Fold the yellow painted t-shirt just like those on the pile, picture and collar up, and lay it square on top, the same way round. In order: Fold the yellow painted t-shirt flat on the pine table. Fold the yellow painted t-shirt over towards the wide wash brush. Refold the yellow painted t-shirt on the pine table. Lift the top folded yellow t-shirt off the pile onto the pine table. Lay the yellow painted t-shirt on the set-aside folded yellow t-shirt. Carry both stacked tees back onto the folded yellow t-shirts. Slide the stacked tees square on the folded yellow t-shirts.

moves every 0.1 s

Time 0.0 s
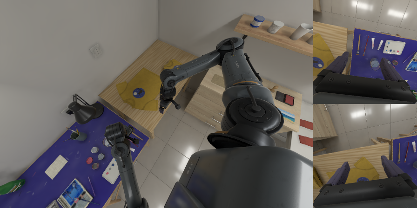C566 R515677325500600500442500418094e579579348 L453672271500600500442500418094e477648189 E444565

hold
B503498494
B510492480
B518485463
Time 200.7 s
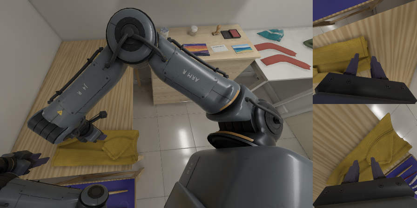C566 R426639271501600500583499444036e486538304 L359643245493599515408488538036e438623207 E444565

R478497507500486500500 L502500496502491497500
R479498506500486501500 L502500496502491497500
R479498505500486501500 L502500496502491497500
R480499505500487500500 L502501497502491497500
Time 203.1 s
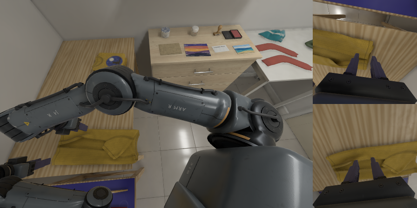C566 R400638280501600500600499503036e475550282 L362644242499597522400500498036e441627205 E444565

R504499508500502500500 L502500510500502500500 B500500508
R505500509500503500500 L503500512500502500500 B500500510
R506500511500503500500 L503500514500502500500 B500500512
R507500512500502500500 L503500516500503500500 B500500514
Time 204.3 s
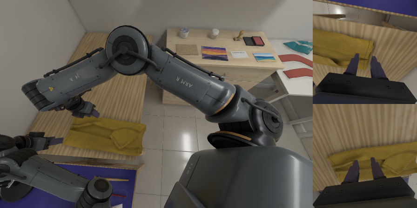C566 R413638299500600500599500487036e485545303 L369644268503597522401500513036e441621214 E444565

R515500518500505500500 L509500526500505500500 B500500523
R515500519500505500500e512493518 L509500526500504500500 B500500523
R515500519500505500500 L511500526500505500500 B500500523
R515500519500504500500 L511499526500505500500 B500500523
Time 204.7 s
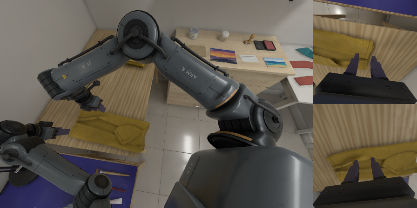C566 R419638307500600500598500479036e490542312 L374644280505597522402500521036e441618218 E444565

R516500518500504500500 L511500525500505500500 B500500524
R516500517500505500500 L511500525501504500500 B500500523
R515500517500505500500 L511500524501504500500 B500500522
R515500516499504499500 L512500523500504500500 B500500522
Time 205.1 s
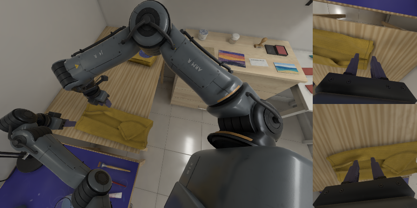C566 R427638315500600500596500473036e497541320 L379644290506597522404500527036e442614222 E444565

R515500516500504500500 L512499523500504500500 B500500522
R515500515500504500500 L511500521500504500500 B500500520
R515500513500504500500 L511500519500504500500 B500500519
R514500512500504500500 L511500518500504500500 B500500518
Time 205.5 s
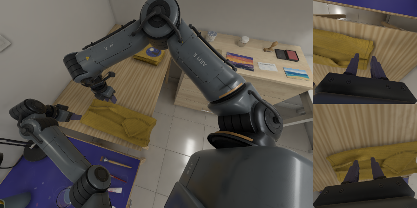C566 R433638321500600500594500467036e503541326 L384644299508597521406500533036e442610225 E444565

R512500511500503500500 L510500517500504500500 B500500517
R511500510500503500500 L509500515500503500500 B500500515
R511500509500503500500e509496506 L509500513500502500500 B500500513
R510500508500502500500 L508499512500502500500 B500500512
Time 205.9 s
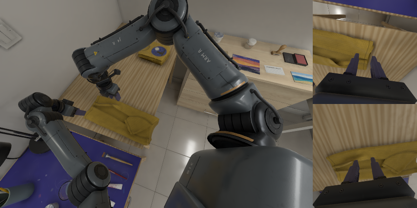C566 R438638325500600500593500462036e508540330 L388644306509597521407500537036e443606228 E444565

R508500507500502500500 L507500511500502500500 B500500510
R506500505 L505500508500502500500 B500500508
R505500504500501500500 L504500506 B500500506
R503500503 L503500504500501500500 B500500505
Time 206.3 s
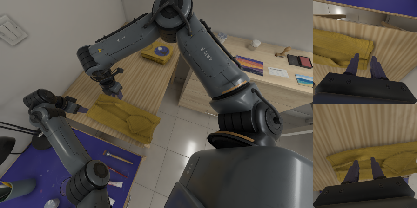C566 R441638327500600500592500461036e510539331 L391644309509597520408500540036e443603229 E444565

R502500501 L502500502
hold
L500500501
hold
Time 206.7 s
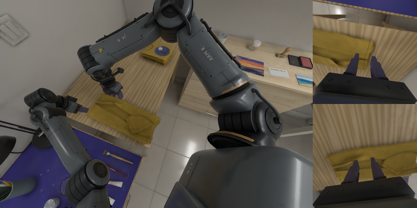C566 R441638327500600500592500461036e510539332 L391644310509597520408500540036e443603229 E444565

hold
hold
R500499500 L500499500
Re501502500 Le500503501
Re502504499 Le500507501
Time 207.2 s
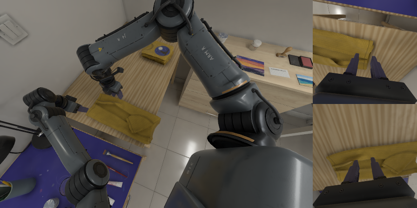C566 R441636327500600500592500461036e511538332 L391643310509597520408500540036e443602230 E444565

Re503505498 Le500509502
Re503506498 Le500510502
Re503508498 Le500511503
Re503509498 Le499512503
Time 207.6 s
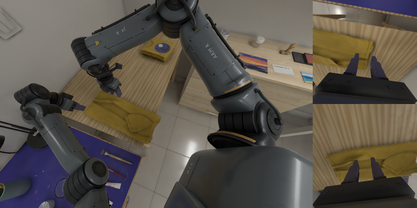C566 R441630327500600500592500461036e512534331 L391636310509597521408500540036e443600231 E444565

Re503509497 Le499512503
Re503509497 Le499512503
Re503509497 Le499511503
R500500500e502508497 L500500500e499509502
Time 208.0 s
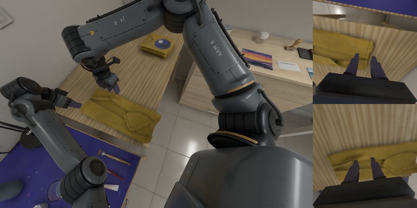C566 R441622327500600500592500461036e513531330 L391628310509597521408500540036e442598232 E444565

Re501506497 L500501500e499507502
Re501504498 Le499505501
R500501500
hold
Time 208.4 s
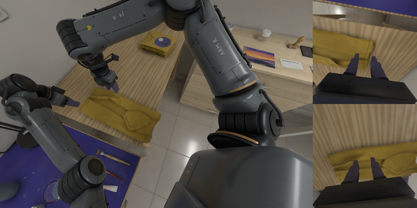C566 R441618327500600500592500461036e514529329 L391624310509597521408500540036e442596233 E444565

hold
hold
R507503497500500500514
R515506494
R520507492500501500500
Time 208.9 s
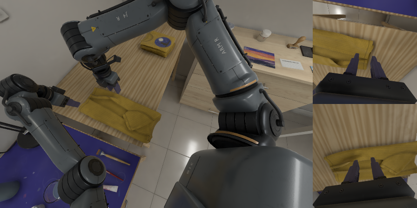C566 R444619326500600500592500461036e516529331 L391624310509597520408500540036e442596233 E444565

R522508491
R523509491500501500500
R524509490
R526510489
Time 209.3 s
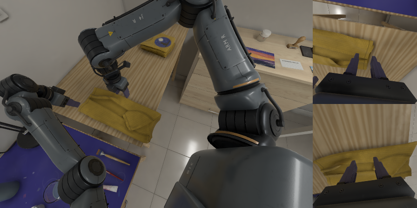C566 R455623321499600500591500459050e524531336 L391624310509597520408500540036e442596232 E444565

R527510489500501500500e517502508
R527511488e517502507
R527511488500501499500
R528510488
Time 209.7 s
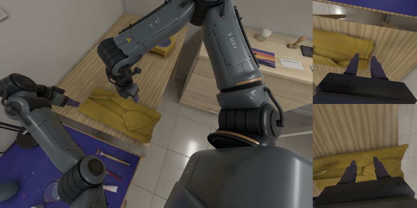C566 R467627316500600500591500458050e532532339 L391624310509597520408500540036e442596233 E444565

R527510489500501500500
R526510489
R525509489499501500500
R523509490e513503505
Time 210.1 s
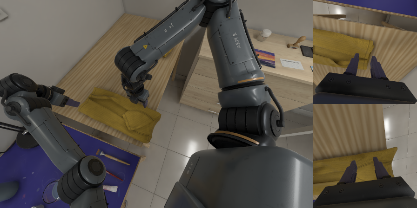C566 R478632311499600500590501456050e539534343 L391624310509597520408500540036e442596233 E444565

R522509491
R520507492500501499500
R517507494
R509507496
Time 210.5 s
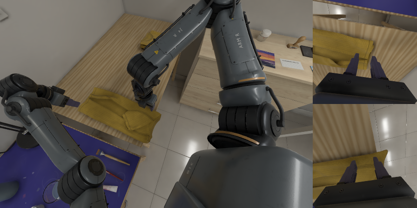C566 R486635307500600500590500456050e543536344 L391624310509597520408500540036e442596233 E444565

R503509499500500500500
R500511500
R500512500
R500512500
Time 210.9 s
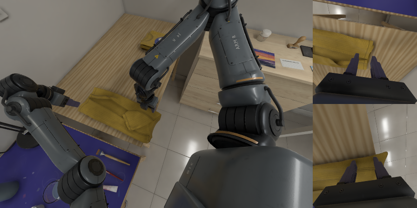C566 R488640307500600500590500456050e542539345 L391624310509597520408500540036e442596233 E444565

R500512500
R499511500
R500509500
R500505500
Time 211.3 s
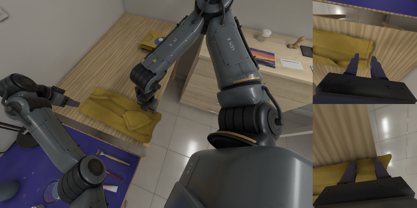C566 R488645307500600500590500456050e540541346 L391624310509597520408500540036e442596233 E444565

R500501500
R500492500e502493498
R500483500e506488497
R497482502e505489497
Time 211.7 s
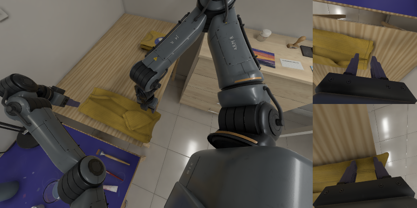C566 R488641307500600500590500456050e542539345 L391624310509597520408500540036e442596233 E444565

R492485504
R484489507
R479492510
R475495513
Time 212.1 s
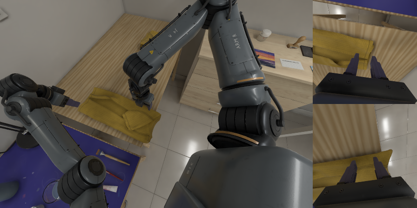C566 R481636310500600500590500455050e540536344 L391624310509597520408500540036e442596233 E444565

R472497514
R471499514
R472502514e481499493
R474505513e481500493
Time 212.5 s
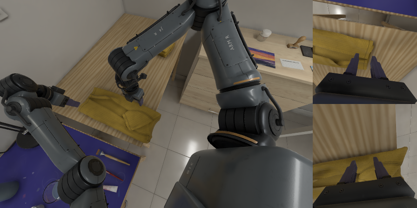C566 R469635317500600500590500456050e532536341 L391624310509597520408500540036e442596233 E444565

R478507511
R484510508
R490513506
R495517503
